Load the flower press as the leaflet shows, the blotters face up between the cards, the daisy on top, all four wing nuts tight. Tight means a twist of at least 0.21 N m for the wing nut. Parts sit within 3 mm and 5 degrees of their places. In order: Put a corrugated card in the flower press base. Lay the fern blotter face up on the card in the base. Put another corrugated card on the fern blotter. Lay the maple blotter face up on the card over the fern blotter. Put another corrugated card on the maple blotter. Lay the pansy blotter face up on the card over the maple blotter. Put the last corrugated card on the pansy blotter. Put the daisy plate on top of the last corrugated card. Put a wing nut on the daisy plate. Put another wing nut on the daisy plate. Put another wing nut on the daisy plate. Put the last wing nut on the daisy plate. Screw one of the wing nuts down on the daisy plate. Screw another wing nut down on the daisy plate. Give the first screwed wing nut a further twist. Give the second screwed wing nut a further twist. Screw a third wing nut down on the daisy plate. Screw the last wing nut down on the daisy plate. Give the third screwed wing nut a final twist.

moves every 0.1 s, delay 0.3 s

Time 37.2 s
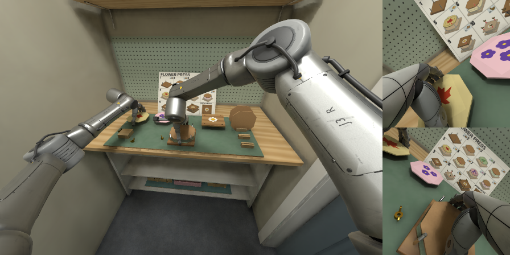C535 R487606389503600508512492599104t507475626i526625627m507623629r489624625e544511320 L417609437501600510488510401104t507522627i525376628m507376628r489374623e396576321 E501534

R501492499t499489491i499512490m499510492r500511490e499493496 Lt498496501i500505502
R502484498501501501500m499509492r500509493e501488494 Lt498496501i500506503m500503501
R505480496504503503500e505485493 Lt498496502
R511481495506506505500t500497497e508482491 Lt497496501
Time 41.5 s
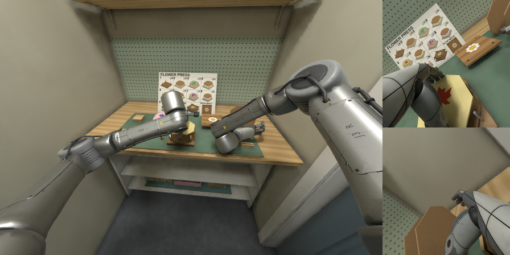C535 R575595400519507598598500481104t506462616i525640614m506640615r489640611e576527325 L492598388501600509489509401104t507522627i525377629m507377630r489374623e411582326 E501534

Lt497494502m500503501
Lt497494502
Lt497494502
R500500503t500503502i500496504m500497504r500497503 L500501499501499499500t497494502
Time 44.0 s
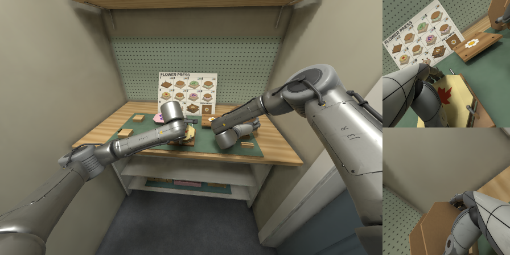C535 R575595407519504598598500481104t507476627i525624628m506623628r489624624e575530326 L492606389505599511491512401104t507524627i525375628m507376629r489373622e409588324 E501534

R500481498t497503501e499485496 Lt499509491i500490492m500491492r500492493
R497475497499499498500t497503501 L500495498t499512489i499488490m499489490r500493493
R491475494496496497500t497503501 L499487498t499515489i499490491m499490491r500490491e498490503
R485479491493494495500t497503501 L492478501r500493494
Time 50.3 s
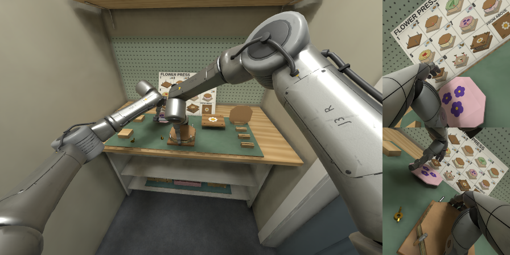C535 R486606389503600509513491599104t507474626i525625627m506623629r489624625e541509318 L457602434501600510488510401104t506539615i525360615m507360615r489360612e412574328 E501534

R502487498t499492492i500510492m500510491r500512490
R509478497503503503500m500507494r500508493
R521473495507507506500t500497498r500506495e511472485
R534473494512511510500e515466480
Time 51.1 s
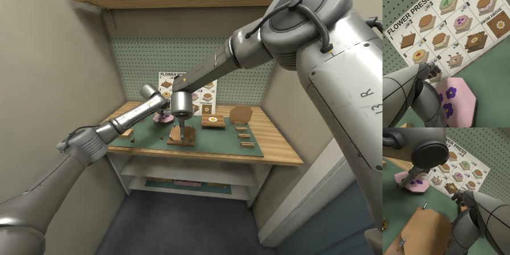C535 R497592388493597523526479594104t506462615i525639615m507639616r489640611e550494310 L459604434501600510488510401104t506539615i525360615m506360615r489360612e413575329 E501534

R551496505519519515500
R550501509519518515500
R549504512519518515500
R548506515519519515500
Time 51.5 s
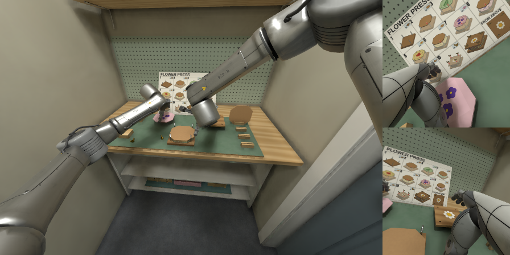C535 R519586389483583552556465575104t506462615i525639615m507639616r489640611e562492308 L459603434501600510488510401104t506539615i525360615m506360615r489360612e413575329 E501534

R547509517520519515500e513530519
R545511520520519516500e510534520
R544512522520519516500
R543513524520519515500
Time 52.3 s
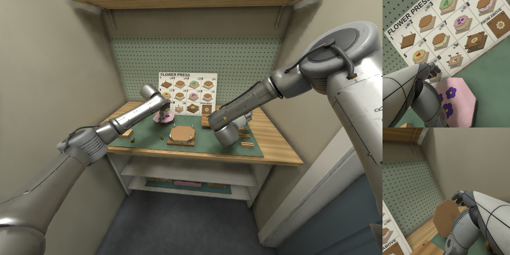C535 R560590405497533594596476512104t506462615i525639615m507639616r489640611e575518322 L459604434501600510488510401104t506539615i525360615m506360615r489360612e413575328 E501534

R520509515510510508500e495524507
R512505508506506505500e497515504
hold
hold
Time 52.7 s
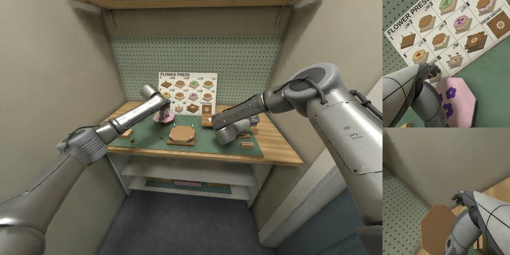C535 R575594416515510598599496485104t506462615i525639615m507639616r489640611e575532326 L459604434501600510488510401104t506539615i525360615m506360615r489360612e413575328 E501534

hold
hold
R501501507t500502502i500498502m500498502r500498502 L500508499t500499501i500502502m500502502r500502502
R501501515t501506504i500494505m500495505r500494505 L500515499t501495503i500506505m500505505r500506505
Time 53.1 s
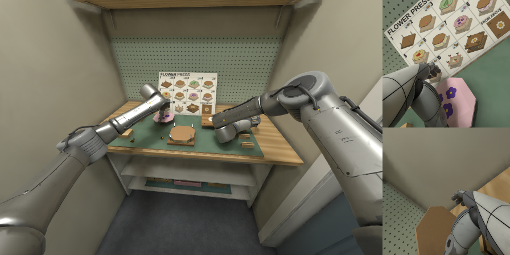C535 R577594417518507598598499482104t506462615i525639615m507639616r489640611e575533326 L459603434501600510488510401104t506539615i525360615m506360615r489360612e413575328 E501534

R501501517t501508508i500491508m500492508r500491508 L500516499t501493507i500509508m500508508r500509508
R501500515501500500500t501511509i500490509m500490509r500490509 L500510499t501489510i500510509m500510509r500511509
R501500508t501510507i500489509m500489509r500489509 L500505498t501488508i500511509m500511509r500511509
R500500502500500500500t500502502i500495504m500494504r500495504 L500502499t501495503i500505504m500506504r500505504
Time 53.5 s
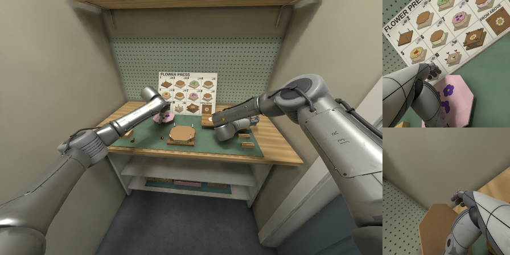C535 R578595423519507598598499481104t506467619i525634620m507635620r489635616e573536327 L459608434501600510488510401104t506535618i524366620m506365620r489365616e413577328 E501534

Rt500499499i500498501m500499500r500495503 Lt500501500i500503501m500501500r500501500
Rt499502501i500498500m500500499r500496503 Lt500497502i500504501m500501499r500502501
Rt499505502i500497501 Lt499493504i500505502m500502500r500502501
Rt499508505i500496502m500497501r500496502 Lt499494503
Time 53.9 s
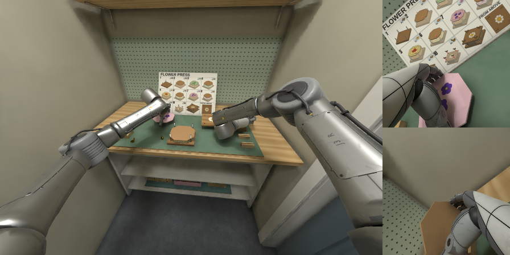C535 R577595425518506598598499482104t506470623i525626627m506626628r489626624e573537328 L459609434501600510488510401104t506529624i525372626m506372627r489372623e413578328 E501534

Rt499502501i500495502 Lt499495502i500505502m500503501r500502501
Rt498503501i500494503m500497501r500496501 Lt499496501i500505502m500503501
Rt498502500r500496501 Lt499496501
R500500500t498503501m500499501r500497501 Lt499497502i500505503r500502501
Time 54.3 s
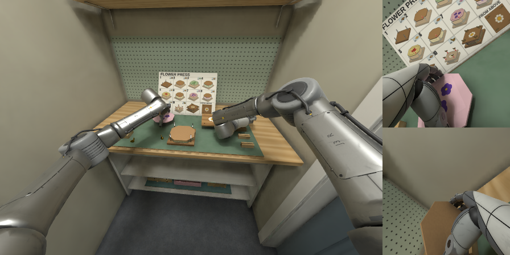C535 R577595425518506598598499482104t507475627i525625627m506624628r489623626e573538328 L459609434501600510488510401104t507525627i525374626m506374627r489374624e413578328 E501534

Rt498503501m500499501r500498501 Lt499497502i500505503
Rt498503501 L500498499t499496501m500502501
Rt498503501i500494502 L501495498t499496501
Rt498503501 L502486492t499496501i500504502
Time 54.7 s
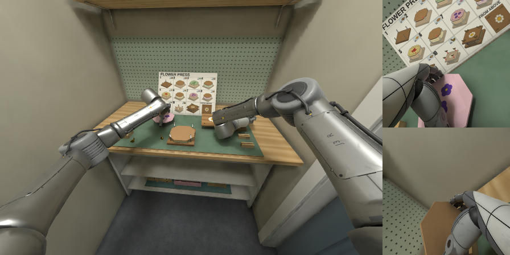C535 R578595425519506598598499481104t507475626i525624628m506623629r489622626e573538328 L459609434501600510488510401104t507525627i525375627m506375627r489375624e413578328 E501534

Rt497503501r500497501 L504475483t499495502m500501501e488490498
Rt497503501 L507468470t499495502i500503501e480489495
Rt497503501 L511464458t499495502i500504501
Rt497503501 L516465452499500499500t499495502m500502501
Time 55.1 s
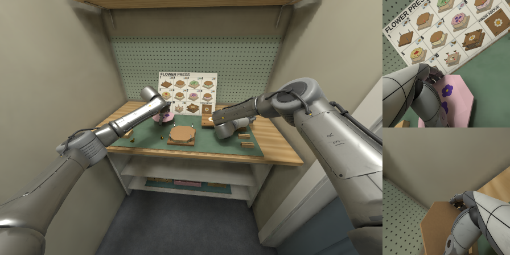C535 R578595425519506598598499481104t507475626i525623628m506622629r489622626e573538328 L460603430501599510488510401104t507524627i525377629m506377628r489376625e410576327 E501534

Rt497503501 L521468450t499495502r500501501
Rt497503501 L528475451498500500500t499495502r500501500
Rt497503501 L535483452t499494502
Rt497503501 L541498458t499494502r500501501
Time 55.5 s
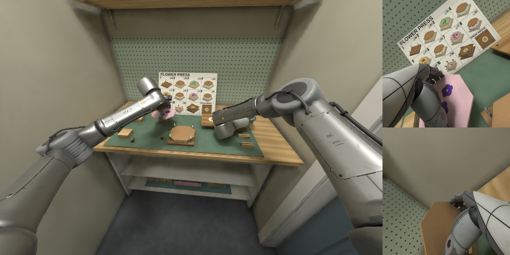C535 R578595425519506598598499481104t507475626i525623628m506622629r489622626e573538328 L466588411502599511488511401104t507524627i525377628m506377629r489376625e401574324 E501534

Rt497503501i499494503 L543513465t499495502i499503502r500501500e519506507
Rt497503501 L538526475t498495502
Rt497503501 L530531484499500500500t498495502i499504502r500502501
Rt497503501 L518527491t498494502r500501500
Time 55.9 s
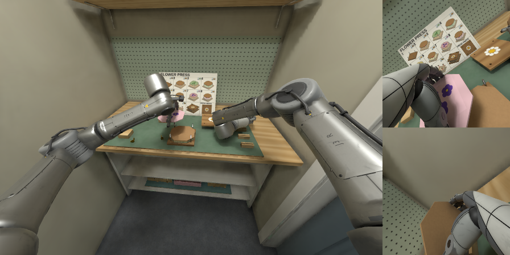C535 R578595425519506598598499481104t507474626i525623628m506622629r489622626e573538328 L483587393502599510489510401104t507523627i525377628m506377629r489377625e405575326 E501534

Rt497503501 L508516496t498494502
Rt497503501i500494503 L502508498t498494502r500501501
Rt497503501r500497501 Lt498494502r500501501
Rt497503501 Lt498494502
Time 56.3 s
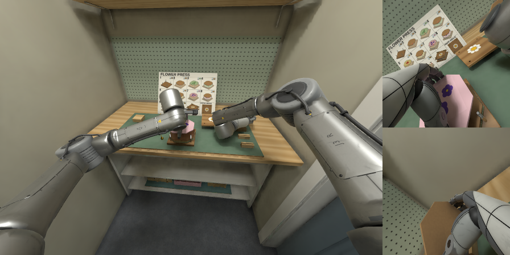C535 R578595425519506598598499481104t507474626i525623628m506622629r489622626e572538328 L491597388501600509489509401104t507523627i524377629m506377629r489377625e410581326 E501534

Rt497504501 Lt498494502r500503501
Rt497504501m500499501 Lt498495502i500503501
Rt497503500i500493502m500499500 L500501501501500501500t498495502
Rt497503501 L501502503502500502500t498494502
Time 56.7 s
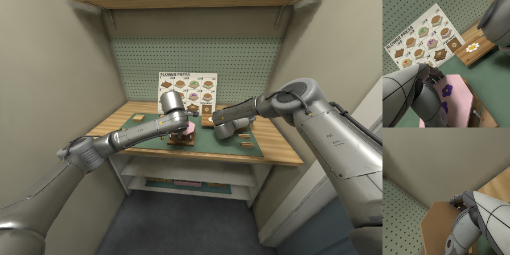C535 R578595425519506598598499481104t507474626i525624629m506622629r489622626e572538328 L491598388501600509489509401104t507523627i524377629m506377629r489377626e410582326 E501534

Rt497503501r500497501 L501504502502500502500t498494502
Rt497502501 L500506500t498494502
Rt497503501 L500511500501500501500t497494502
Rt497503501 L500514500t497494502m501501500
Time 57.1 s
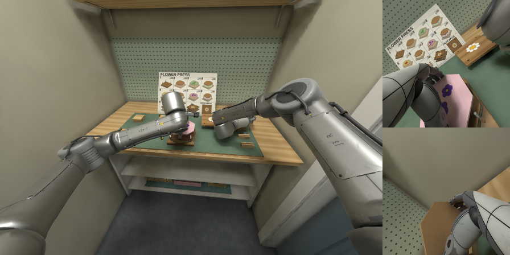C535 R578595425519506598598499481104t507475626i525623628m506621629r489622626e572538328 L491598389499599511488511401104t507523627i525377629m506377629r489378626e411582326 E501534

Rt497503501 L500515499t497494502
Rt497503501 L500514499t498493502r500499500
Rt497503501m500499501 Lt498493502r500499500
Rt497504501 Lt498493502r500501501
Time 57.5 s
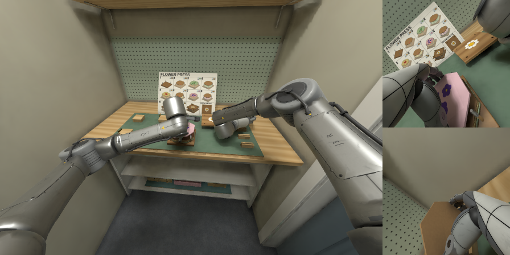C535 R578595425519506598598499481104t507474626i525623628m506622629r489622626e572538328 L491604389498599512488512401104t507523627i525377629m507377629r489379626e411585325 E501534

Rt497504501 L500503500t497494502r500503501
Rt497503501 Lt497494502m499501500
Rt497503501 Lt498495502i500502501
R499500499501500500500t497503501 L500501499t499498501i500501500m500500501r500501500
Rt497503501 Lt500499500i500499500m501499500r500499500
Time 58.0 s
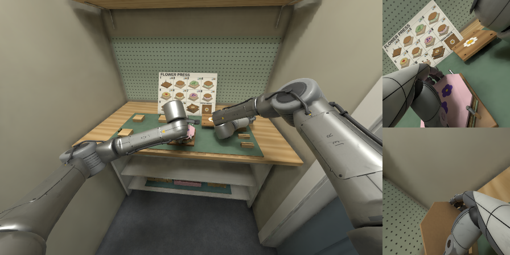C535 R578595425519506598598499481104t507475626i525623628m506621630r489622626e572538328 L491605390499599512488512401104t507522627i525377629m507377629r489378626e411586325 E501534

R499501497502500500500t497503501 L499500499t500501500i500499499m501499499
R499500495504500500500t497503501 Li500499499m500499498r500499499
R500497496t497504501 L500499499t500502500i500499499m500498499r500499499
R500491497t497504501i500495502r501497501 Lt500504499i500497498m500497498r500497497
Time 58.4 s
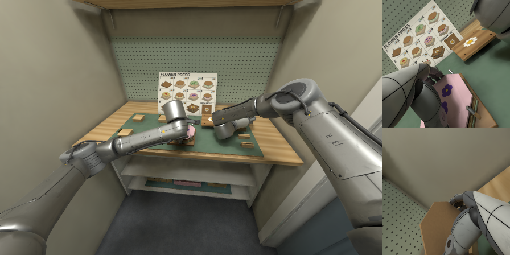C535 R577595425519504598598499481104t507474626i525622628m506621630r489621626e572538328 L491605389498599512488512401104t507523627i525376628m507376629r489377626e411586325 E501534

R500481497501500500500t497504501 L500499498t499507494i500492494m500492494r500492494
R498474496500499499500t497503501 L499498498t499509490i500490491m499490492r500491493
R492472492496497497500t497503501r500497501 L498491499t499510489i500488490m499488490r500490491
R486473488493494495500t497503501 L496483500499500500500i500492493r500492493
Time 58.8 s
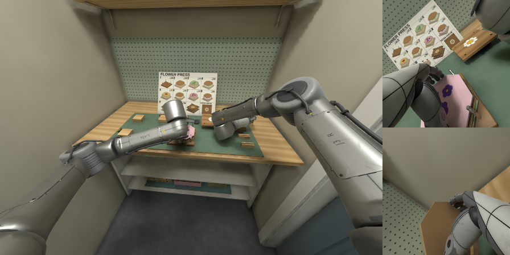C535 R577590424519501598598499481104t507475626i525622628m506621630r490621627e573535327 L491605389498599512488512401104t507528625i525372625m507372626r488373623e411586325 E501534

R480476483491491493500t497503501 L484477504498500500500t500505497r500493494
R477479479489490491500t497503501 L471475509497500499500e481480498
R475480478488489490500t497503501 L457476515496500499500
R474481479488489490500t497504501 L447479520496500499500
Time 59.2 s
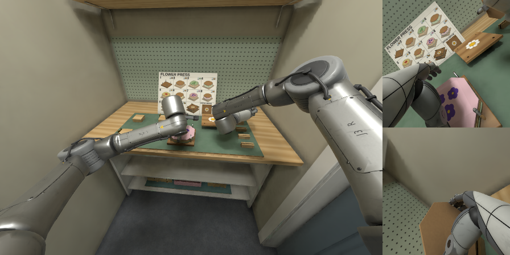C535 R571579419510510599599491490104t507475626i526622629m506621630r490621627e575521323 L488598390498599510488510401104t506536617i525361615m507361616r488362613e409582326 E501534

R474483480488489491500t497504501 L443483522496500499500
R473485481488489491500t497503501 L442484524496500500500
R473486481488489490500t497503501 L442485523497500500500
R474487482488489490500t497503501 L444487522498500500500
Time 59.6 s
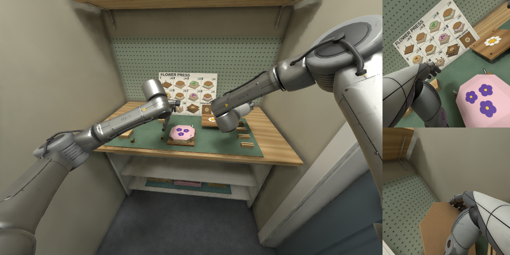C535 R559572410497527596597477510104t507475626i526622629m506621630r490621627e575506316 L467589398500600504488504401104t506538615i525361615m506360616r488360612e397574323 E501534

R473489482488489491500t497503501m501499500e494475483 L449490518499500500500
R473491484488489491500t497503501 L459492513
R473492485488489490500t497503501 L475495507
R473494485488488490500t497504501 L490498503500500500500
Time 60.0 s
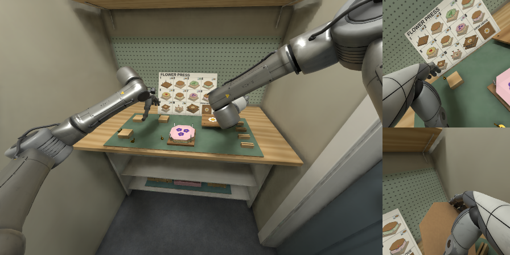C535 R547567402487546588590467530104t507475626i526622629m507621630r490621627e573495309 L443584409500600499487499401104t506538615i525361615m506360616r488360612e389568319 E501534

R473496486488488491500t497504501 L498500500
R473498487488489491500t497503501
R472500488488489491500t497503501m499500500
R471502489487489490500t497503501
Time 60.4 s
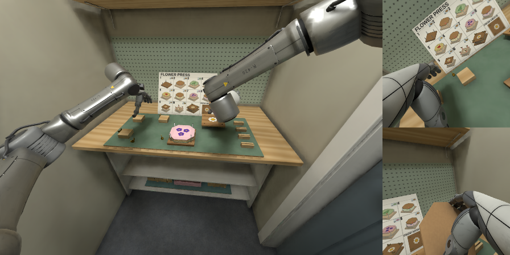C535 R534565396481563575577462551104t507475626i526622629m507621630r490621627e571487303 L436582411500600499487499401104t506538615i525361615m506360616r488360612e388567318 E501534

R472505490487489490500t497503501e487493495
R472507491488488491500t497503501e487496497
R471510493488488491500t497503501 Le499496500
R471513494488489491500t497504501
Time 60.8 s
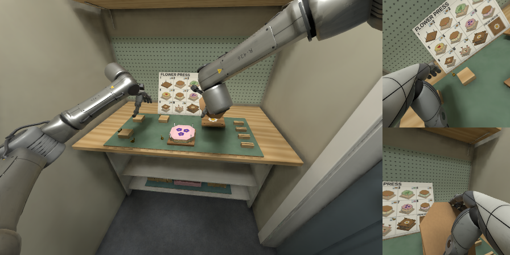C535 R522567391481579558562464570104t507475626i526622629m506621630r490621627e566483300 L436582411500600499487499401104t506538615i525361615m506360616r488360612e388567318 E501534

R471516495488489491500t497504501i499496502
R470519497488488491500t497503501
R470522499488488491500t497503501m501499500
R470525500488489491500t497503501i500495502
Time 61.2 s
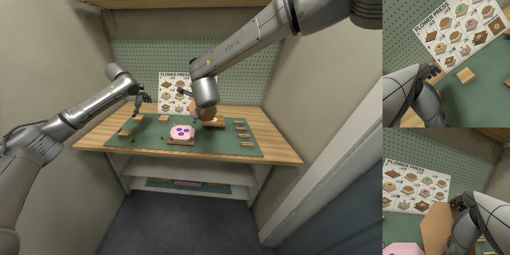C535 R509572388484590540544471585104t507475626i526622629m506621630r490621627e560484302 L436582411500600499487499401104t506538615i525361615m506360616r488360612e387566318 E501534

R470530502488489491500t497503501
R470533504488489491500t497503501
R474534505490490492500t497503501
R479532504493492494500t497503501m499500500
